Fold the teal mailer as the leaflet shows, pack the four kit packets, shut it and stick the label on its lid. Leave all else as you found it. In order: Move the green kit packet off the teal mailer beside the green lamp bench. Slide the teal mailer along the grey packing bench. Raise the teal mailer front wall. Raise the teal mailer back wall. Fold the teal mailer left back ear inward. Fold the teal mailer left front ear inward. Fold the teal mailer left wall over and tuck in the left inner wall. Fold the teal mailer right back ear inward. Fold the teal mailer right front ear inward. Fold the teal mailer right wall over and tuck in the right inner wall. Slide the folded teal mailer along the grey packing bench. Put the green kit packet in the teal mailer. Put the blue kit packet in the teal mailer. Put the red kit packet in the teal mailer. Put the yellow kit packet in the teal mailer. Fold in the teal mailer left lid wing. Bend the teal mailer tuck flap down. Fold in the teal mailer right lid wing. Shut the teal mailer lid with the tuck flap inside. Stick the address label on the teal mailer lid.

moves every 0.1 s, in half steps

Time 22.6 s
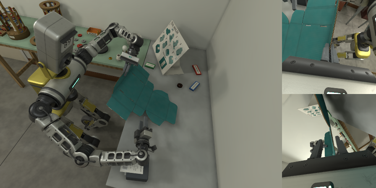C552 R515693356504513599456589490039e442698304 L483669416467570436407486533002e460647508

R490524566498506501500
R493522575
R502514574
R505512575
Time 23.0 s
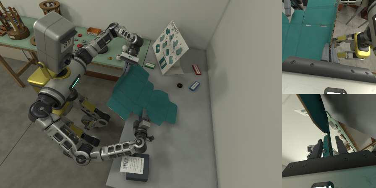C552 R514697372506514599455589490039e441704307 L483669416467570436407486533002e460647508

R503510569e510518534
R502506541
R501502513
hold
hold
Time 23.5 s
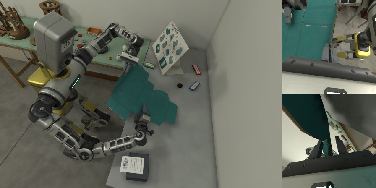C552 R515699380506514599455589490039e442706312 L483669416467570436407486533002e460648508

R499500498500500500460
hold
R500500500
hold
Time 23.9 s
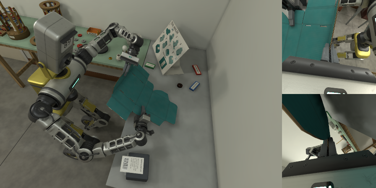C552 R515698380506514599455589490002e442706312 L483669416467570436407486533002e460648508

hold
hold
R503496501495498489500
R506492501492494477500 L500502500
R514496503491490463500 L502514499503500501500
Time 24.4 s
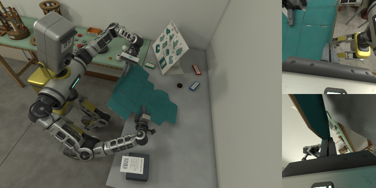C552 R516698380505516599466593486002e443705312 L483669416467570436407486533002e460648508

R523502507490488454500 L505528497504500500500
R526506507488486448500 L508536495506498498500
R527508509488484444500 L510540494505498497500
R525510510489484438500 L511544495507498496500e503500498
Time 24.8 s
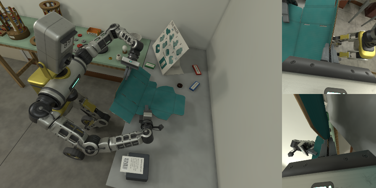C552 R522699381502522597506597478002e449699318 L485678415470573438406487531002e461649507

R524510511490486435500 L513548494507498496500e505500497
R521512508489486434500 L514550491508496495500e508502495
R520512509489486434500 L515554493508496495500e510506494
R515516509490488433500 L517554494508496495500e510506494
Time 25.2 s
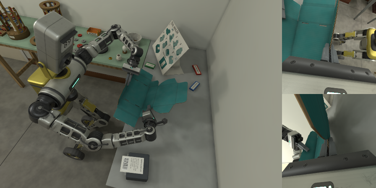C552 R526702383504528596553581474002e453696322 L488689413475577442404490528002e463650506

R514518510490488433500 L517556494508496495500e512504490
R510520508490488433500 L517556494508496495500
R507522507492490434500 L517554494508496495500
R506524506494492438500 L517552494508498495500
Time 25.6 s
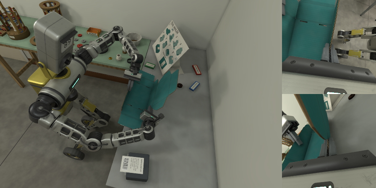C552 R528706385511530595587544476002e451699323 L492701412480581445403493524002e466651504

R503524505493494440500 L517550494508498495500
R503526505494494445500 L516548495507498496500
R502526503495494451500 L514544496507498496500
R502524503497496462500 L512540497507498496500
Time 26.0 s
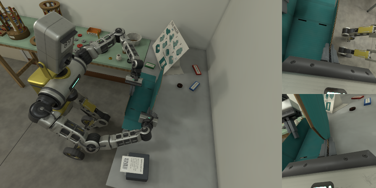C552 R529712386519528594597507478002e448705323 L496712411485585449403496522002e469653501

R504522502498498471500 L512534497505498497500e512498485
R504512502498498482500 L509520499
hold
R500506500 L500500500
L500500500501500502500
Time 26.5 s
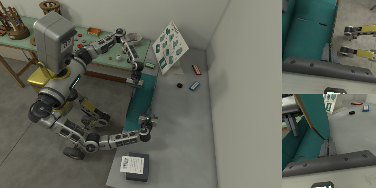C552 R529714386521526594598496479002e447707324 L497715410486586450402497521002e471653499

L500500500500500500523
hold
hold
hold
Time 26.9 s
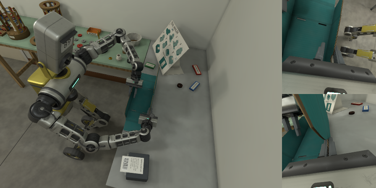C552 R529714386521526594598496479002e447707324 L497715410487586450402497521026e470653500

L502498499501500497500
L511496495500500481500
L522492493499498465500
L532490491500498462500
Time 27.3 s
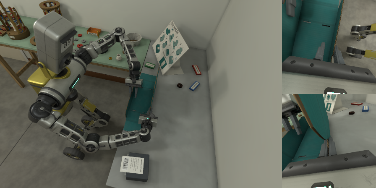C552 R530714386522526594598496479002e447707324 L500714410502587450403514521026e469652501

L543492489499500468500
L555500486497500481500
L561512488
L549524488
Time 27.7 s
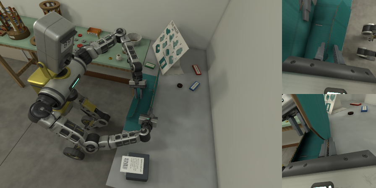C552 R530714386523526594597495478002e447707323 L510715407511585449405525521026e471651498

L532530494
L519526497
L512522500
L489502505e493490504
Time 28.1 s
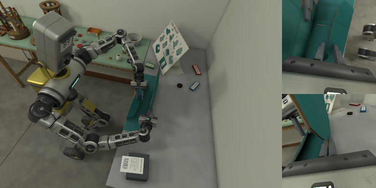C552 R530714385524526594597494477002e446707323 L512716407511585449405524521026e473653497

L465478508
R494504506500496504500 L453458511
L459444510
L482432505
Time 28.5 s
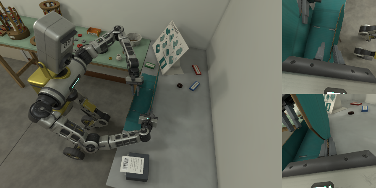C552 R530714386522526594598496479002e447707323 L503706409512585449405526520026e468649501

L500430500
L503456498
hold
hold
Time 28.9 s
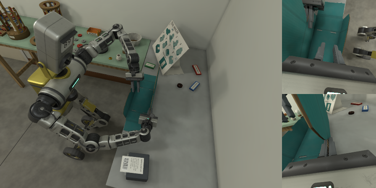C552 R530714386521526594598496479002e447707323 L504698408512585449405525520025e467646502

hold
hold
hold
L464508506
L429518514500502500500e470502528
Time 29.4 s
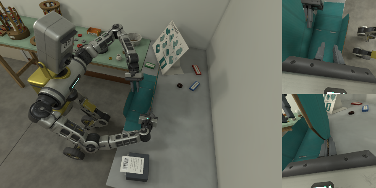C552 R530714386521526594598496479002e447707323 L501699409512585449405525521025e465647503

L427530516e472508527
L447542510
L482552505501500502500
L513552499
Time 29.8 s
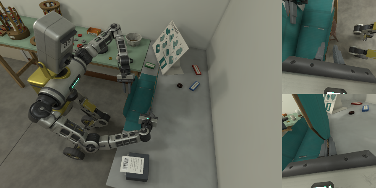C552 R529714386521526594598496479002e447707323 L489707411511585449406525521025e462649507

L541538490
L558520487
L566508484
L569506485
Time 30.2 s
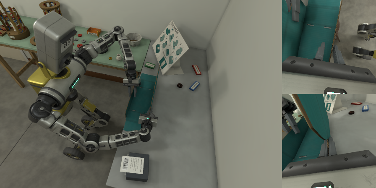C552 R530714386521526594598496479002e447707323 L501713409511586449405525522026e468651502

L567512486e528496466
L562518486e526502470
L544528491e521512477
L526536496
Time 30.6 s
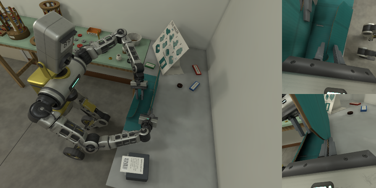C552 R530714385523527594597495477002e447707323 L512716406510586449405524522027e473651496

L518536498
R493504507
hold
L510528501
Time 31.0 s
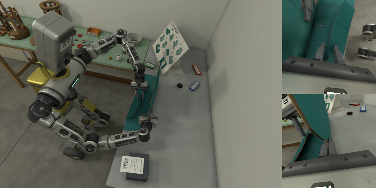C552 R530714385524526593597494477002e446707323 L512716406509585449405523522027e474652495

L490506504
L469480508
L453458511
L454440510
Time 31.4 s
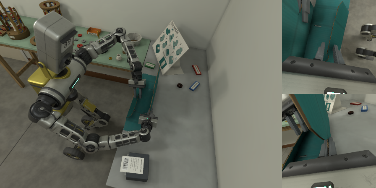C552 R530714386522526594598495478002e447707323 L507711407510586449405524522026e470650499

L477430505
L498428501e488472500
L504454500
L500484500
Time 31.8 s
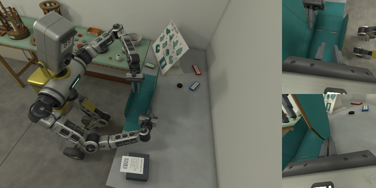C552 R529714386521526594598496479002e447707323 L504698408511586449406525521025e467645501

hold
hold
hold
L527510535487494506500
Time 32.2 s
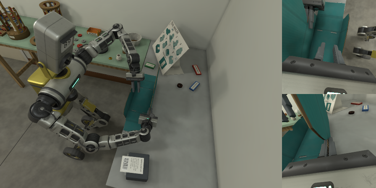C552 R529714386521526594598496479002e447707323 L504698408511585449406525521025e467645501

L556518569473488510500
L566522586470486512500
L567520583470486512500
L567520583470486512500
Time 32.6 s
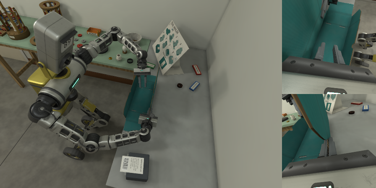C552 R529714386521526594598496479002e447707323 L517702425510574433402519507025e460657511

L565520584470486512500
L562528579471488511500
L562540575473488510500e510524494
L560548573473488510500e522526486
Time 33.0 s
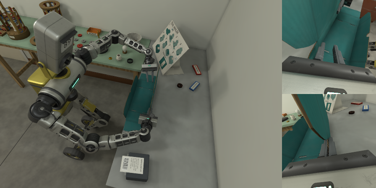C552 R529714386521526594598496479002e447707323 L531708443511558419401510494025e459664512

L559550571473488510500e533532474
L551556555478492509500e540538463
L543556534481496507500e550548452
L511538502489498505500
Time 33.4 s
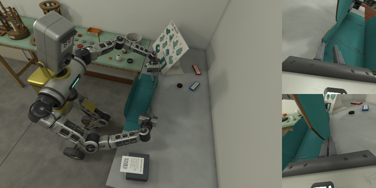C552 R529714386521526594598496479002e447707323 L543720455512544411401501488025e468673504

L470516472497500502500
L439500460500512500500
L425498460501526497500
L438498447501526490500
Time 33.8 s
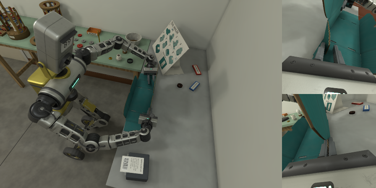C552 R529714386520526594598496480002e447707323 L531722447503542409400501497026e463672508

L460498426501518483500
L484498418500512486500
L498498414
L519502441
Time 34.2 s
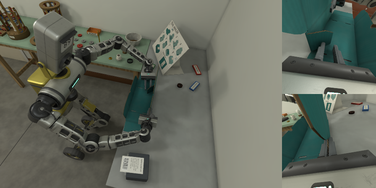C552 R529714386521526594598496479002e447707323 L527722432499543410401510505025e465673507

L529500463e530498469
L524500482
hold
L496502524
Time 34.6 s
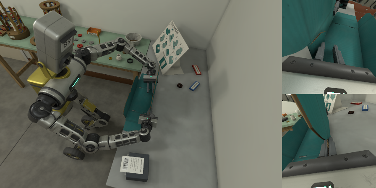C552 R529714386522526594598496479002e447707323 L531721427499543410401510506025e469673502

L488502555
L490502575
L499500577
L493502575501514509500
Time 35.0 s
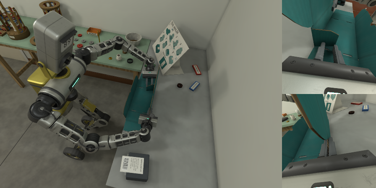C552 R529714386521526594598496479002e447707323 L529722441499543410401510506025e465673507

L481504574503532519500
L483502548501528516500
L492500517500512507500
hold
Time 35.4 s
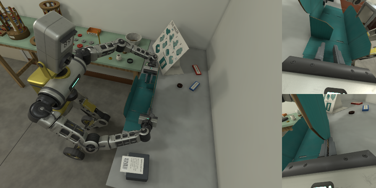C552 R529714386521526594598496479002e447707323 L527722452480542412402500522025e469675502

L500500500
hold
L499500503500500500540
L484500534500500500540
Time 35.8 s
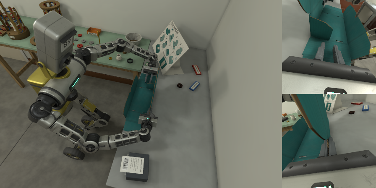C552 R529714386521526594598496479002e447707323 L526722452480542412402500522028e469675502

L461500572500500500540
L433500581500500500515
L412502563
L400500544
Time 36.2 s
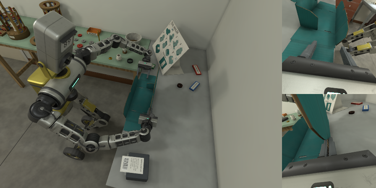C552 R529714386521526594598496479002e447707323 L513722467480542412402500522074e456672514

L395500533
L400500514
L410500493
L441500466
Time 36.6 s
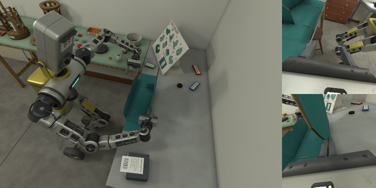C552 R529714386521526594598496479002e447707323 L491722470480543412402500522074e436668524

L473500446
L512500452
L547500473
L562502482
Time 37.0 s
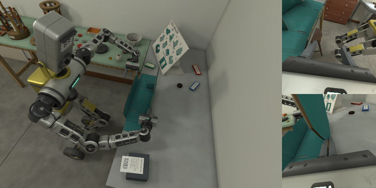C552 R529714386521526594598496479002e447707323 L492722461480543412402500522074e439669523

L563500479
L553500469e553504478
L546502457e547498477
L532500446
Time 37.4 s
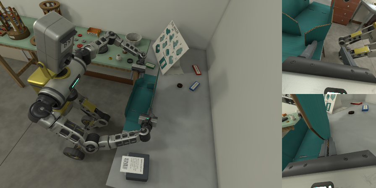C552 R529714386522526594598496478002e447707323 L504722454480542412403500522074e450670518

L519500441
L507500436
L500502433
L496502434
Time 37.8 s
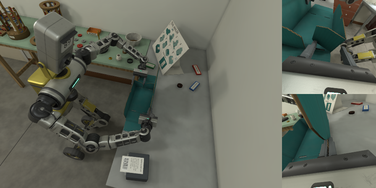C552 R529714386521526594598496479002e447707323 L506722440480543412402500522074e456671514

L494500438
L496500460
L498500485
hold
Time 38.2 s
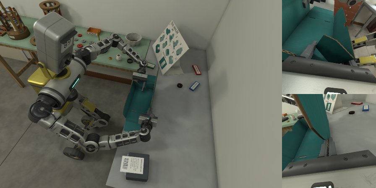C552 R529714386521526594598496479002e447707323 L505722431480543412402500522074e458671513

L500500500
L500500500500500500490
L496500500500500500490
L489500502500500500490
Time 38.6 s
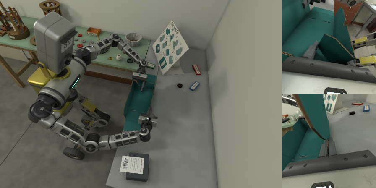C552 R529714387520525595598497480002e447707324 L505722431480542412402501522065e458671513

L486500504501500502490
L487502506501500502490
L492500503500500500460
L497500502500500500460
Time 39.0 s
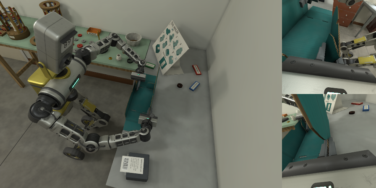C552 R529714386521526594598497479002e447707323 L502722432481542412402500522012e456671514

L500500500
L499500498500502500497
hold
R500500500500500500500 L500500500500500500500
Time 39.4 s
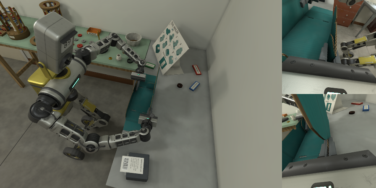C552 R529714386521526594598497479002e447707323 L503722432481543412402501521010e456671514

hold
hold
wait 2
L500500500500502500535
hold
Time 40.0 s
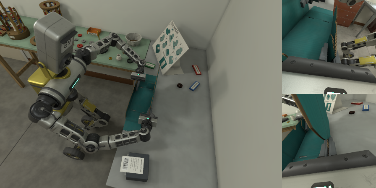C552 R529714386521526594598497479002e447707323 L503722432482543411402501521013e455671515

hold
hold
L501500502
L515500531
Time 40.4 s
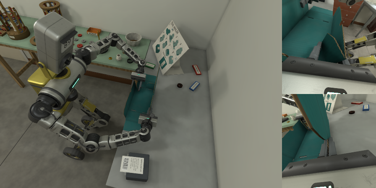C552 R529714386521526594598497479002e447707323 L503722432481543412402501521045e456671514

L532498570499502503500
L541498590
L542500592
L539500591
